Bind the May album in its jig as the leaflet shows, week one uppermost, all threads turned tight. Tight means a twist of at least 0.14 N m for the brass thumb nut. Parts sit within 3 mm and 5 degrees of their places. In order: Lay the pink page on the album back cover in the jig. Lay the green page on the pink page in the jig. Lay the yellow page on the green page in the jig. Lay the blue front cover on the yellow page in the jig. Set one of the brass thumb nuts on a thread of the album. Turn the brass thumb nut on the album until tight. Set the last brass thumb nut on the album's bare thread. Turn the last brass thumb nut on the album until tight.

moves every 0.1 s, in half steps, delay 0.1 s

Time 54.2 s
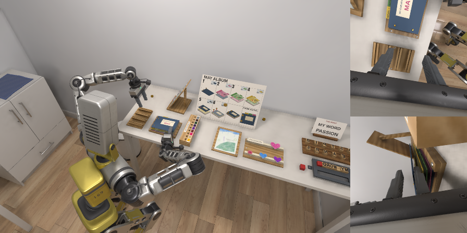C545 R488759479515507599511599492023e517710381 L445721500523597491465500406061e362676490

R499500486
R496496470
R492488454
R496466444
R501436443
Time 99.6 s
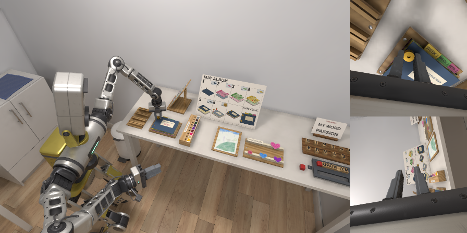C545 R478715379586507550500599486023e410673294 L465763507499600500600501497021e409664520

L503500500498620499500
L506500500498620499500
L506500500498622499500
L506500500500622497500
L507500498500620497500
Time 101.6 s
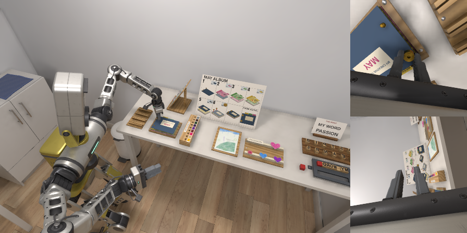C545 R478715379586507550500599486023e410673294 L465763507500600500477500597021e401684531

hold
hold
L500500500500488500510
L500500500500470500500
L500500500499434502500
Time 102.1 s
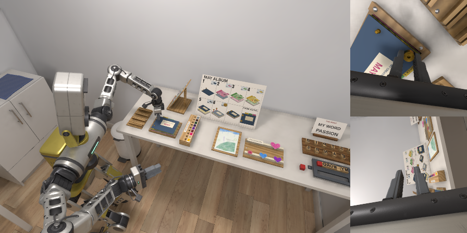C545 R478715380586507550500599486023e410673294 L465763507500600500486500599029e401684531

L500500500500400500500
L500500500500386500500
L498500499500382500500
L500500500500382500500
L500500500500382500500
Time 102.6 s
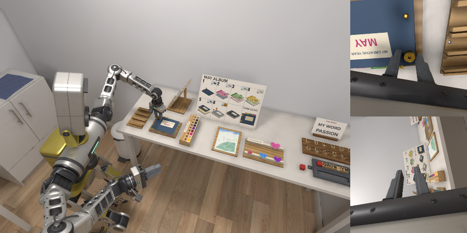C545 R478715379586507550500599486023e410673294 L465763507500600500415500553031e402683530

L500500500500382500500e502482494
L500500500500382500500
L500500500500382500500
L500500500500382500500
L500500500501382498500
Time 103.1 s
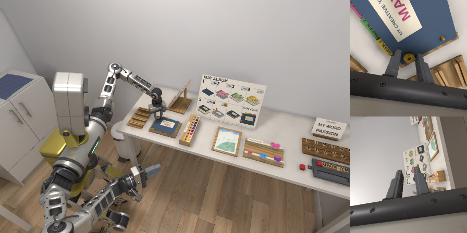C545 R478715379586507550500599486023e410673294 L465763507500600500414500449031e403679529

L500500500500382500500
L500500500500382500500
L500500500500382500500
L500500500500382500500
L500500500500382500500
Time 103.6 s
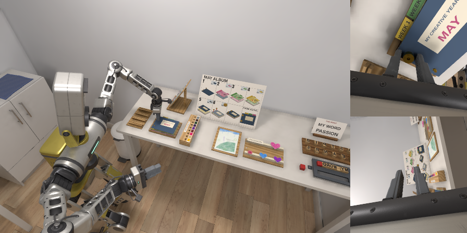C545 R478715380586507550500599486023e410673294 L465763507500600500506500400031e404675527

L500500500500382500500
L500500500500382500500e514470480
L500500500500382500500
L500500500500382500500
L500500500500382500500
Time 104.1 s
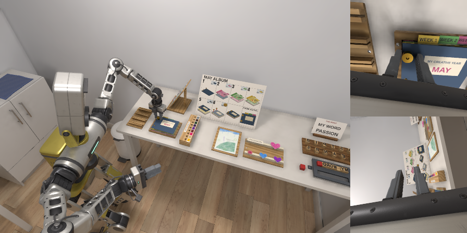C545 R478715379586507550500599486023e410673294 L465763507500600500591500460031e407667522

L500500500500382500500
L500500500500382500500
L500500500500390500500
L500500500500430500500
hold
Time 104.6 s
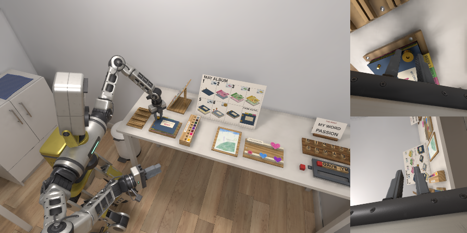C545 R478715379586507550500599486023e410673294 L465763507500600500579500561031e413659515

hold
hold
L500500500500546500470
L500500500500592500500
L500500500500610500500
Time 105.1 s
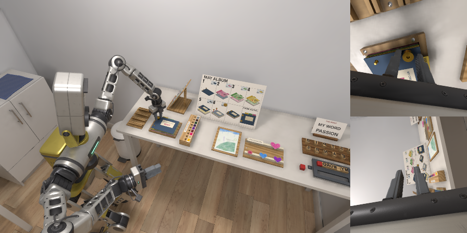C545 R478715379586507550500599486023e410673294 L465763507500600500580500560029e413659515

L502500501500610500500
L502500501500612500500
L503500500500612500500
L504500501500612500500
L504500501498610499500
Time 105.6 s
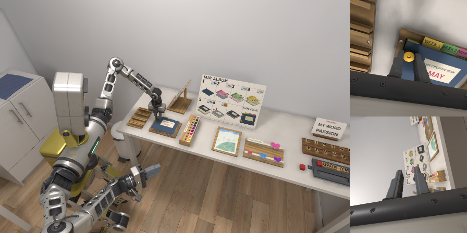C545 R478715380586507550500599486023e410673294 L465763507500600500593500463021e407667522

L506500500500610497500
L506500500500612497500
L507500498498612499500
L507500498498606499500
L507500498498582496500
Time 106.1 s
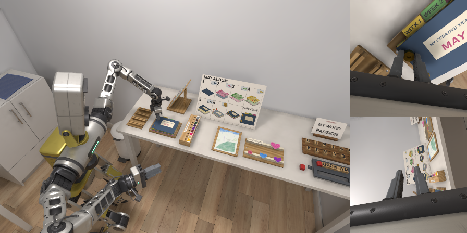C545 R478715380586507550500599486023e410673294 L464763508499600500516501401021e405674526

L507500498498554496500
L508500497498540499500
L508500497498536499500
L507500498497536497500
L508500497498542496500
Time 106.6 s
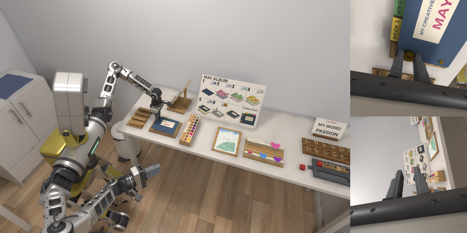C545 R478715380586507550500599486023e410673294 L464763508498600501462500407021e404677528

L508500497497566497500
L508500497497594497500
L508500497497608497500
L507500495497612497500
L507500495498612499500
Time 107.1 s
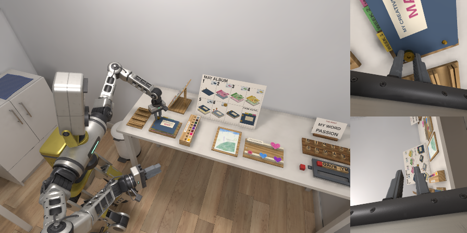C545 R478715380586507550500599486023e410673294 L464763508499600501412500453021e403679529

L505500494498612499500
L504500495497612500500
L504500495497612500500
L502500494497610500500
L501500496497610500500
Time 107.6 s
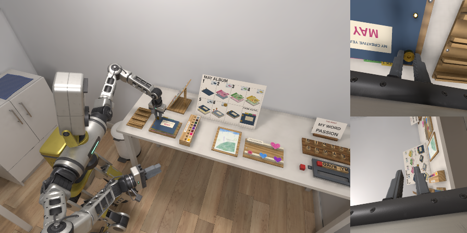C545 R478715380586507550500599486023e410673294 L465763508500600501415499552021e402682530

L501500496497612500500
L500500500500490500500
hold
hold
hold
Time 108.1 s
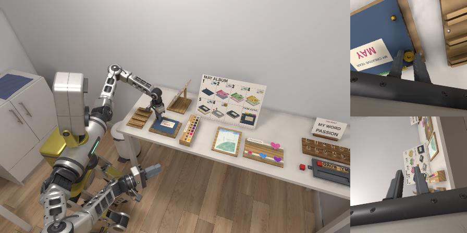C545 R478715379586507550500599486023e410673294 L465764508500600501439499580021e402683530

hold
L500500500500542500500
L500500500500586500500
L500500500500606500500
L501500498500602500500
